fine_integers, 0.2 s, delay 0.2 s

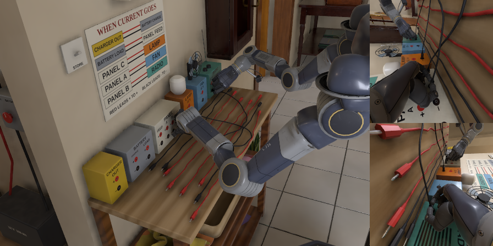R 655 -404 31, 73 0 -68, 0 100 0, 2, tips 20 34 106, 19 57 108, 6 45 63, -10 42 56, -22 42 51. L 660 -33 32, 73 -4 -68, 5 100 0, 1, tips 21 -35 106, 18 -58 107, 7 -45 63, -10 -43 56, -22 -42 51. Base. Camera 61 919 757, 43 -74 -52, -88 -46 -7
65456,-40401,3110,20,23244,49,153,2007,3444,10617,1859,5694,10797,648,4500,6266,-1043,4238,5609,-2191,4155,5100,66037,-3335,3152,590,23242,-292,126,2060,-3528,10605,1840,-5795,10729,677,-4512,6281,-997,-4349,5560,-2179,-4155,5107,0,0,0

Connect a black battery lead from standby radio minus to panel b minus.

65322,-40393,3305,34,23231,21,764,2026,2941,10585,1771,6118,10782,650,4503,6258,-1065,4261,5582,-2144,4136,5141,65961,-3342,3232,561,23234,-275,748,2058,-3076,10740,1746,-6222,10723,680,-4432,6285,-1010,-4377,5527,-2116,-4077,5138,18,-4,4
